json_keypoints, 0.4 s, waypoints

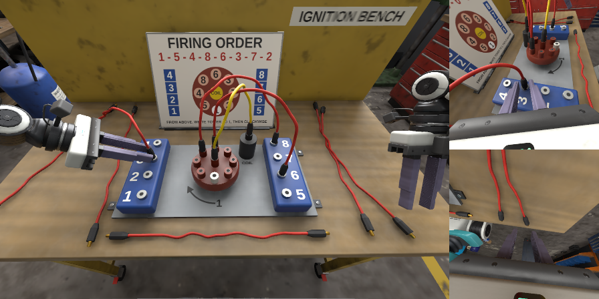R 326 -446 83, -64 -1 -77, 2 -100 0, 38. L 470 219 89, 27 -71 -65, -94 -35 0, 27. Base. Head 0 50. Camera 147 0 490, 64 0 -77, 0 -100 0
{"right": {"points": [403.6, -443.9, 174.7, 326.0, -416.4, 82.7, 327.0, -474.8, 82.8]}, "left": {"points": [437.3, 303.9, 166.5, 447.8, 210.3, 88.6, 491.3, 226.8, 88.5]}, "base": [0.0, 0.0, 0.000], "head": [0.000, 0.874]}

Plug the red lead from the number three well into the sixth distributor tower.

{"right": {"points": [403.5, -444.1, 174.7, 325.9, -416.5, 82.7, 326.9, -474.9, 82.9]}, "left": {"points": [429.7, 379.6, 231.3, 436.9, 292.1, 146.2, 481.1, 306.9, 147.6]}}
